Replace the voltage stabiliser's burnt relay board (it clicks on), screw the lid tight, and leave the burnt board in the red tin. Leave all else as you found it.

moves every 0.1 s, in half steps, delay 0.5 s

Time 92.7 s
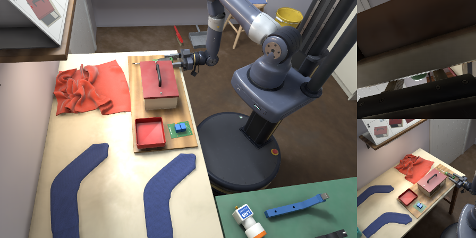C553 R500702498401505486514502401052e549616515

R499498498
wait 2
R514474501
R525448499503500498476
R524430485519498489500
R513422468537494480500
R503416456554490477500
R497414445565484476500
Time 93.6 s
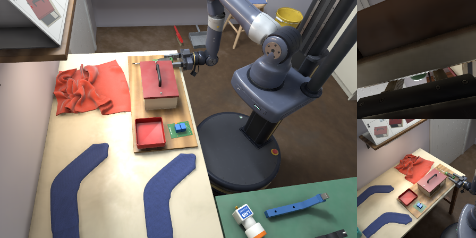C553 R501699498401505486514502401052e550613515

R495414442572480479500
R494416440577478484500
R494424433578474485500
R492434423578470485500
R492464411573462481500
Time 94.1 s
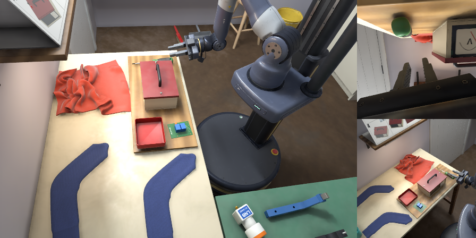C553 R503678489405527486524536410028e558578498

R492498406564458475500
R492524414553462475500
R495536423541466475500
R496532444528474481500
R499522463518482487500
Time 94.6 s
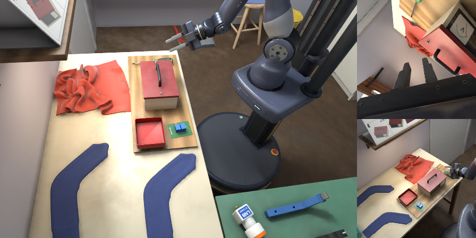C553 R501660469415551490551578465028e577550463

R500512481509490495500
hold
hold
hold
R500500500
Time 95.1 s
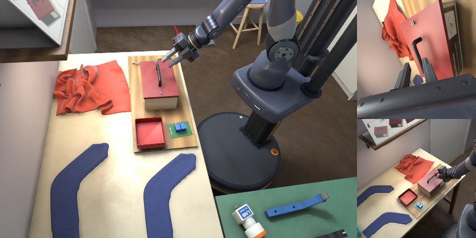C553 R500667450430570490570571509028e576549452

R497502499500500500497
R486512497
R475524494499500503500
R470528493
R473528493
R475524494
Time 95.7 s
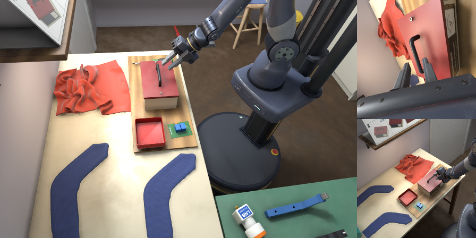C553 R499668449430571489570571511025e575550452

R481520495
R490510499
R498502501
hold
R500498500500498500475
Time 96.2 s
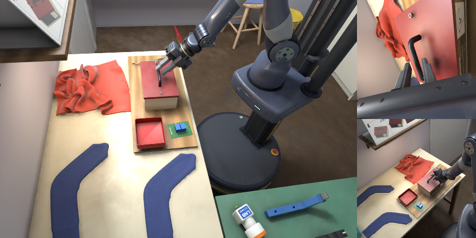C553 R492675447429570489569572511025e564555452

hold
hold
hold
hold
hold
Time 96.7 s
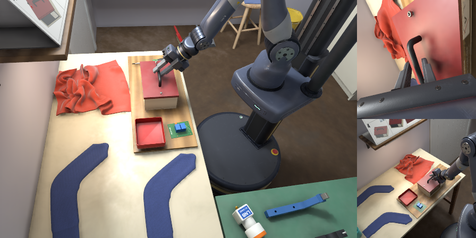C553 R491676447429570489569572511023e562557452

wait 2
R500496500
R500490500
R500486500
R500486500
R500488500
R500488500
R503490501
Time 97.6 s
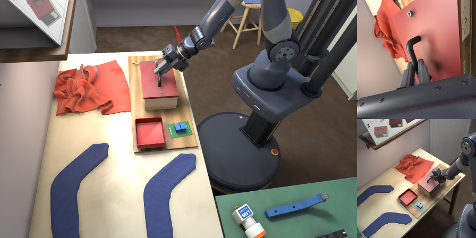C553 R491676447430570489569571511011e563556452

hold
hold
hold
R496478486
R492462465501496497500
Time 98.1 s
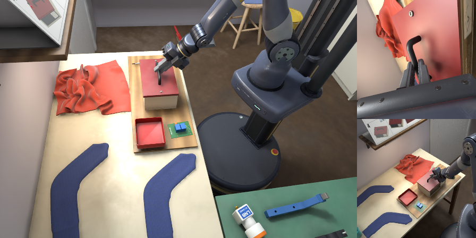C553 R490673447429570489569572511011e565554451

R485470429501490495500
R478488399500486493500
R474498385500486493500
R476500384501488495500
R477502385501490495500
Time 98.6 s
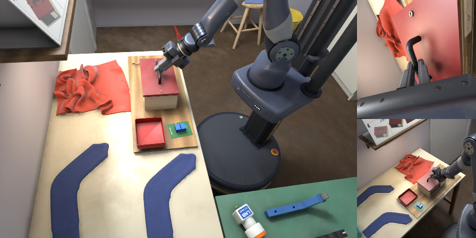C553 R490670445430570488569571511011e569552450

R477502385502492496500
R476506388503492498500
R474508389503496498500
R475512394502498499500
R475514394502500499500
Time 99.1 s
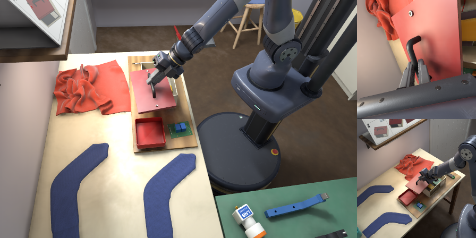C553 R483668416436575482572566520011e567555437

R475516398
R476518400501502502500
R475520402501504502500
R475522402499506503500
R477524404500506504500
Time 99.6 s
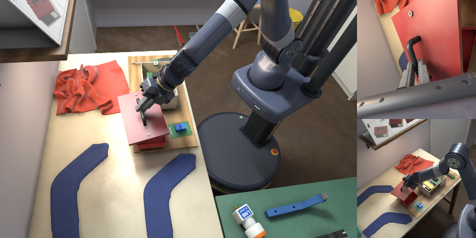C553 R476671385440578482573563525011e560563420

R476526407499508505500
R477524409497510507500
R476524411495510508500
R477526416494508509500
R478530422492508510500
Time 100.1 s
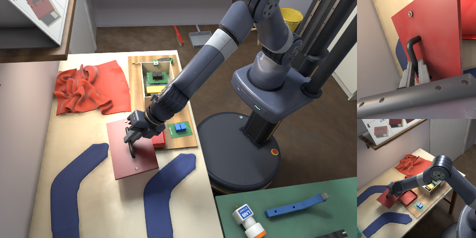C553 R469677357438577485574563523011e555578403

R483538442493506507500
R491544466496504505500
R497542488
R499536498498500501500
R499518503
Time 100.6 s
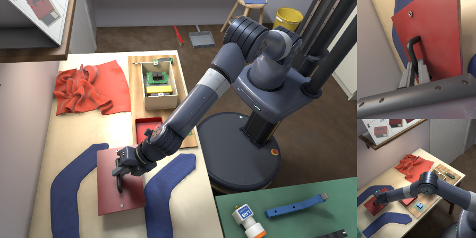C553 R463685332433573489572568514011e552599388

R500504504
hold
hold
hold
hold
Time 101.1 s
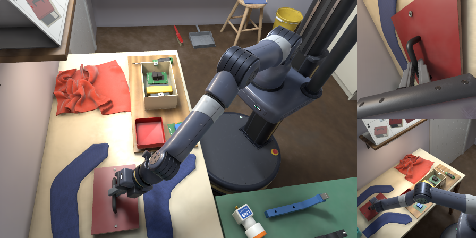C553 R461697324431571489570570510011e550610384

R500494504
R501494506
hold
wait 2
R501500502
R501504502
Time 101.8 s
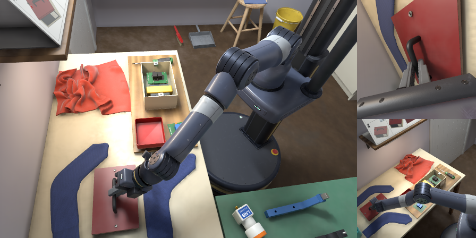C553 R461697325431571489570570510011e550610384

R501506502
R501508502
R501508502
R501510502
R501496502
hold
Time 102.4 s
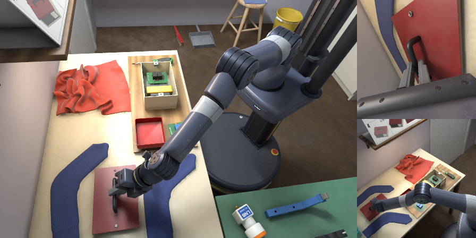C553 R461698325431571489570570510011e550611384

hold
R502498503
hold
hold
R502498503500500500517
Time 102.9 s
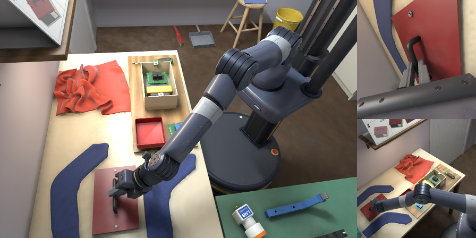C553 R461698325431571488570570510011e550611384

hold
hold
hold
R504494502
R518476506
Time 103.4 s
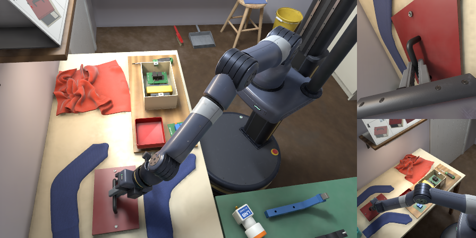C553 R461699325430571488570571510016e550611384

R531454512503500501516
R537444538513492506500
R535446568524484513500
R526452592534478517500
R519458603540474520500
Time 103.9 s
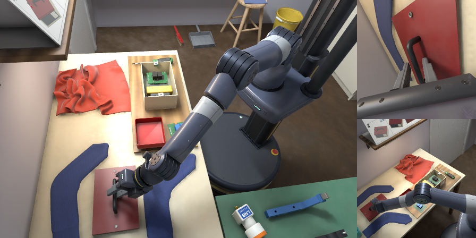C553 R462697325430571489570570510028e551608384

R516462607539470518500
R516464607538468516500
R517464609536468513500
R519466608532470511500
R519470608531470509500
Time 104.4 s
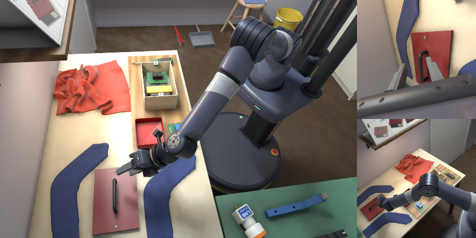C553 R470683344423564493557573538044e557587392

R520476605530470507500
R521478607528472504500
R521482611527474502500
R522488609524476502500
R521492607523478500500
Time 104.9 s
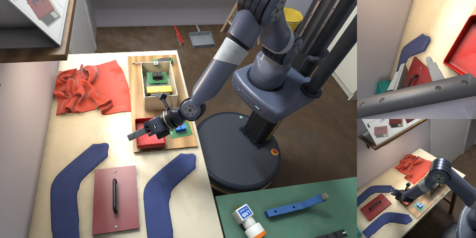C553 R475674373418556489531560574044e559570408

R522494609524480497500
R522498609523480495500
R522504609521482496500
R522508609523484495500
R522508609522484494500
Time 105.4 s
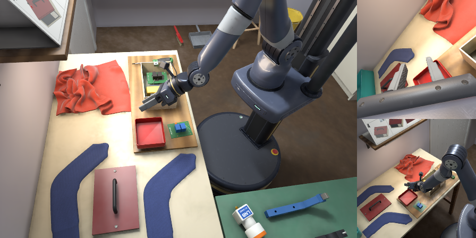C553 R481670403420558483509539592044e561560427

R522508609522486494500
R520510605524488493500
R518508595522488494500
R514506576517490494500
R512504554513494494500
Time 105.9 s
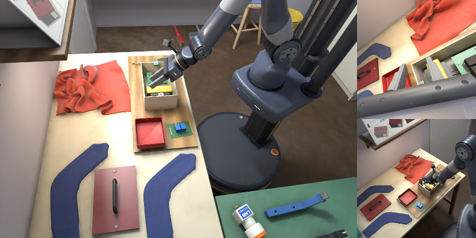C553 R487671433426565483494518598044e563556445

R506500525
hold
R500500500
hold
hold
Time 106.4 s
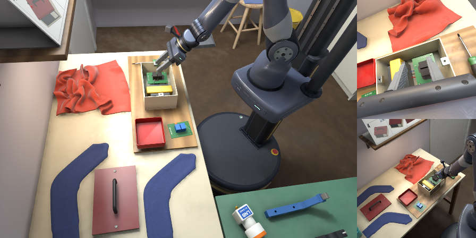C553 R491674457431572489485501599044e566555457

hold
R501500497
hold
hold
R500500500
hold
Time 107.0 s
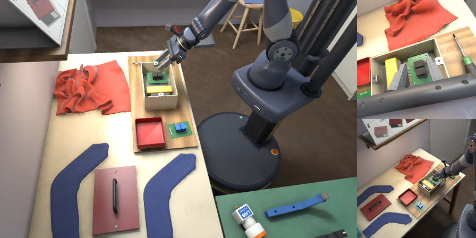C553 R491674458431572489485501599044e566555457

hold
R501518497500498504500
R501538497501498506500
R500552500
R501556502
R501546502
R501532502501500502500
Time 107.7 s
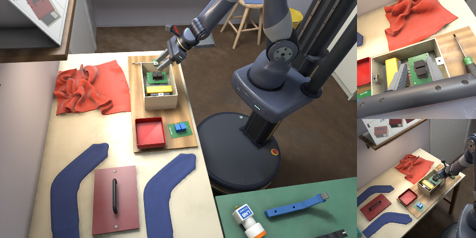C553 R491675457430571489484500599044e564556457

R502516499
hold
hold
R501498502500500500460
R501498502500500500460
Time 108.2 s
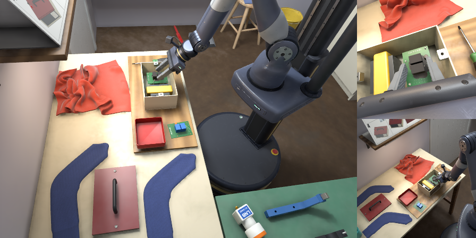C553 R491688457429570489484499599044e551565460

R500498500500500500460
R502500499500500500467
hold
hold
hold
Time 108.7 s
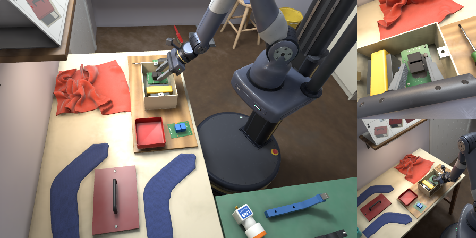C553 R491689457429570489484499599033e551566460

hold
R502496499
R502492499
R502484499
R502478499
R500470500
R500462500
R501458502
R503456501
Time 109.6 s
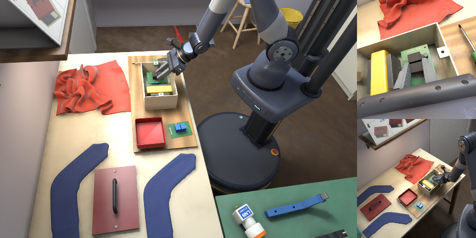C553 R491688457429570489484499599027e552564459

R502464499
R500474500
R500486500
hold
hold
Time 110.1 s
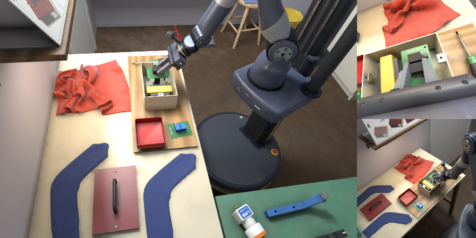C553 R491679457429570489484499599027e562557458

hold
R499482487499498503500
R496464467499498505500
R495458438498496508500
R493462413497494511500
R492468399497494511500
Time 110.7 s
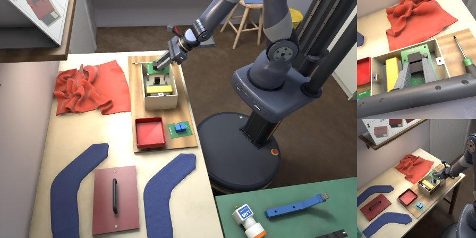C553 R492674457429570489484499599027e565555457

R493474396496496509500
R493492396497496507500
R492512399
R494534403498500497500
R496550409500502493500
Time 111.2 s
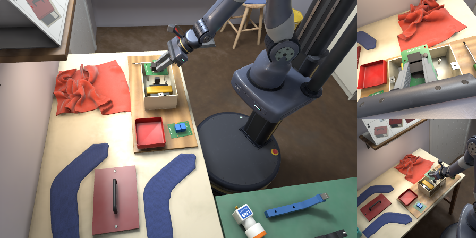C553 R490665441425565486481499598027e572551448

R497562415502502492500
R497566422503504489500
R497568427503506489500
R497562434504504491500
R499548449503504493500
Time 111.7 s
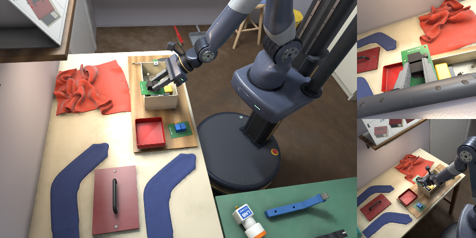C553 R488668413424563484480501598027e566556432

R501532467500504496500
R501516483
hold
hold
hold
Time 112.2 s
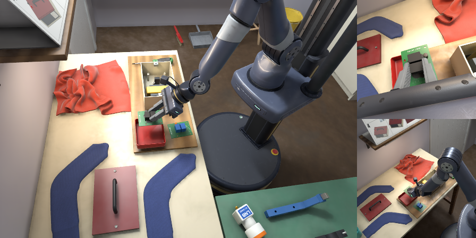C553 R487686392430570489483499599027e557568415

hold
hold
R500496504
hold
hold
hold
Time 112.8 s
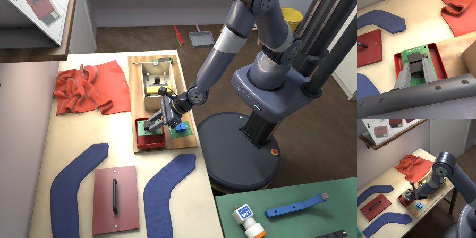C553 R487689389430571490485500599027e556570413

R502516499
R502532499
R501540497
R502540499
R503532501
R501520502
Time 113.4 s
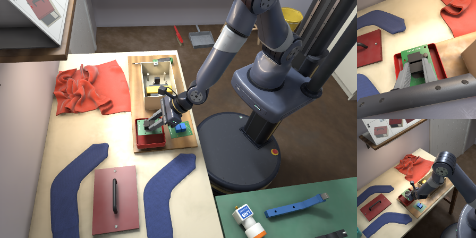C553 R487690389431571490485500599027e555571413

R501510502
hold
R501502502501498497500
hold
R504502502501500497500
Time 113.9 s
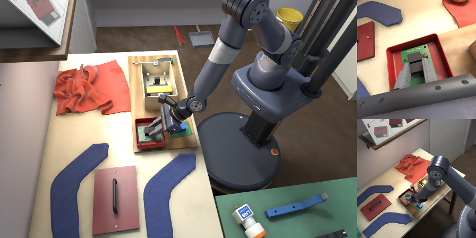C553 R487700388430571490485500599027e550578409

hold
R501502502502500499517
hold
hold
hold
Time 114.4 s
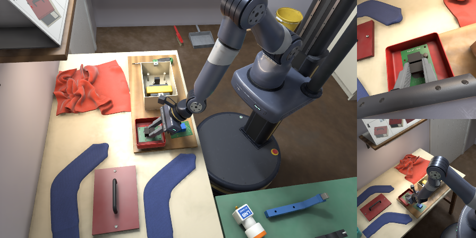C553 R487700388430571489484500599027e550578409

R501494502
R504474502
R511456503
R530446507
R551452514502498499500
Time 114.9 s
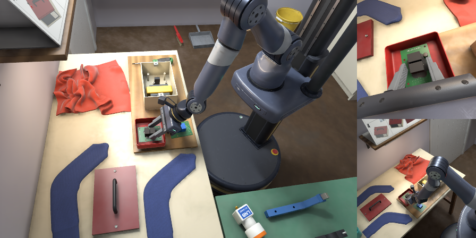C553 R487701388431571490484499599044e550579409

R571472520503494501500
R586494525501492502500
R588502526499490498500
R581502521498492497500
R564504517499494498500
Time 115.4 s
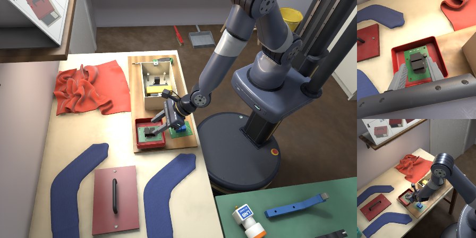C553 R493690390431572489483499599044e558569412

R541502510497494499500
R520500506
hold
hold
hold
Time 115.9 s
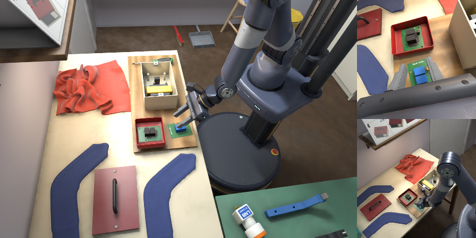C553 R515690395432572484476499597044e564564412

hold
R500518500
R498534501
R497542499
R500540500
R500534500
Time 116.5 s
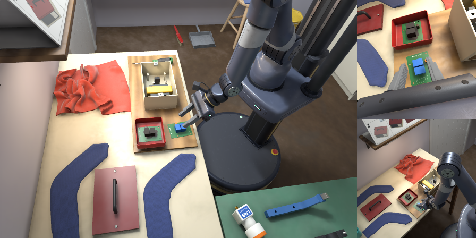C553 R518690396433572482474500597044e564564412

R501522502
R501512502
hold
hold
R501498502500500500460
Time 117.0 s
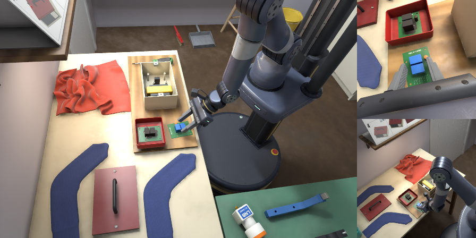C553 R517700395433572482475500597044e557574406

R501498502500500500460
R501498502500500500460
hold
hold
hold
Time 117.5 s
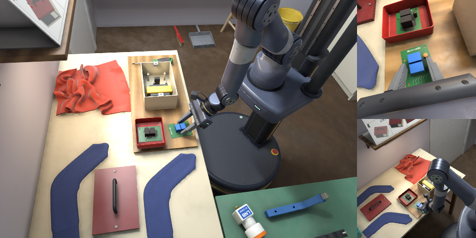C553 R517702395433572482475500597040e556576405

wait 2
R501476502502500499500
R499448503
R499424505
R496414512
R485416533497502502500
R476426557495504503500
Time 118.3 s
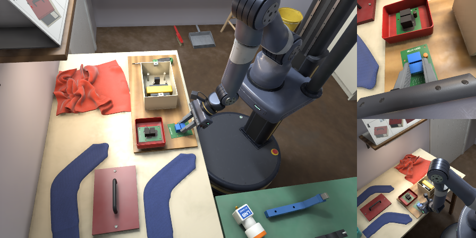C553 R517702396433572483475500597027e557573406

R469442575493506504500
R466460582494506506500
R461472590496506505500
R462480591498508504500
R460486592499508503500
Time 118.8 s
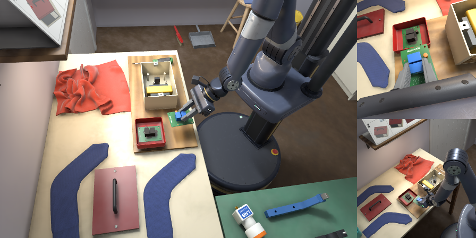C553 R515681401433572482475500597027e572555424

R460494592501506502500
R461502594503506501500
R463508593503506498500
R463510586503504498500
R467512581505502497500
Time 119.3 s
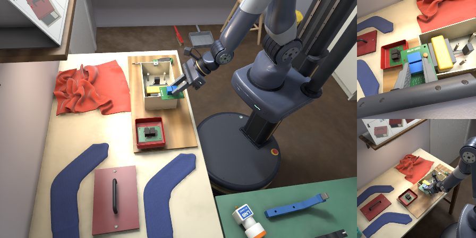C553 R505671425429568484481504598027e572551442

R475510562505500497500
R485506540
R494502520503500501500
hold
R500498500
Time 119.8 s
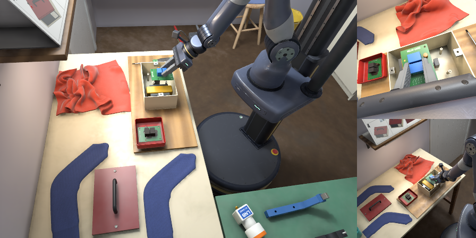C553 R494673450429570488485501599027e566554454

hold
R500502500
R499520498501500497500
R498538497500500496500
R499548498
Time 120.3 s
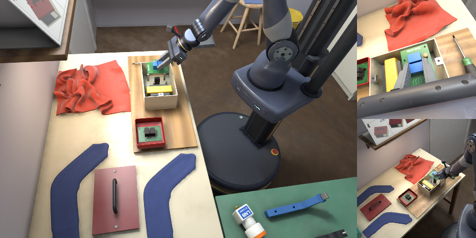C553 R491674458430570490485499599027e565555457

R502550499
R503542501
R501528502
R501514502
hold
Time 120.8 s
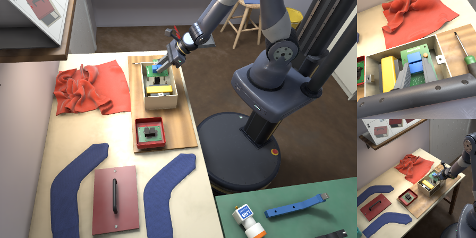C553 R491682457431572490485499599027e558560458

hold
hold
hold
R501498497
hold
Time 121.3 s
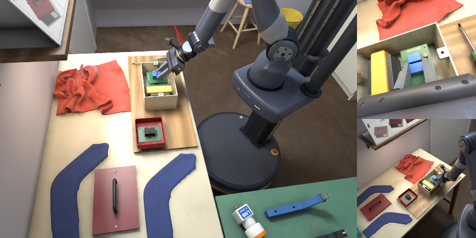C553 R491689457431572490485499599027e552565459

hold
R499502498
R499506498
R499510498499500498500
R499512498501500497500
R499514498
R499516498500500496500
hold
